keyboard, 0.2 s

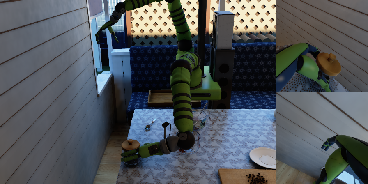R -233 375 1910, 0 100 0, -100 0 10, 118, tips 15 -27 141, 23 110 144, 6 110 144. L -60 686 998, -61 53 59, 73 9 67, 82, tips 14 10 145, 23 -87 144, 6 -88 144. Camera 724, -2 37 93, 100 5 0

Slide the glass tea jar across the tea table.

R> r1 x16 thumb 0 9 1 index 0 -10 0 middle 0 -9 0 L> r12 w2 x15 thumb 1 0 0
